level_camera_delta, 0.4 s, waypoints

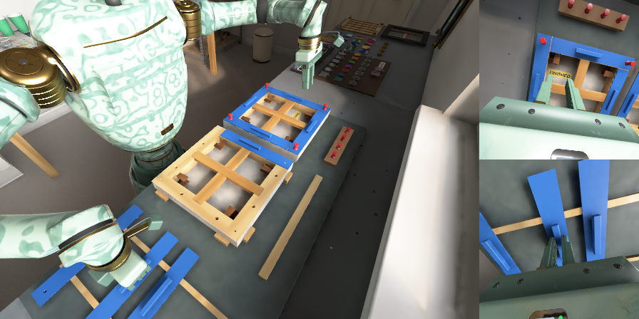R -223 524 122, 0 100 -1, 82 0 -58, 11. L 246 398 702, 18 98 -12, -57 0 -82, 26. Base. Camera 562, 1 76 65, 100 -1 0

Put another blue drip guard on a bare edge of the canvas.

R521457517500500500489 L500500500 B500500500
